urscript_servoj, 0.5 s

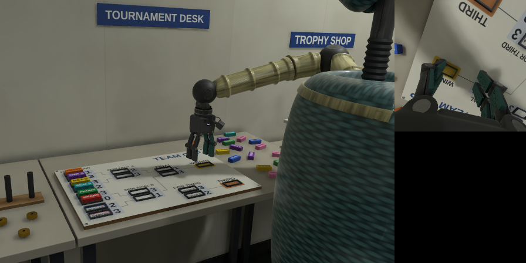R joints 111 44 64 112 100 74 62, 693 -162 59, 1 1 -100, -2 100 1, 70. Torso joints 548. Base. Camera -266 729 545, 71 -64 -29, -66 -75 5
servoj([1.9409, 0.7690, 1.1169, 1.9490, 1.7486, 1.2902, 1.0756])
rq_move(95)
set_torso([0.548])
set_base([0.000, 0.000, 0.0000])

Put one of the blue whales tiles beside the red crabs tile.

servoj([1.9755, 0.9878, 1.0651, 1.9361, 1.7198, 1.3444, 0.7808])
set_torso([0.547])
set_base([0.000, 0.000, 0.0001])
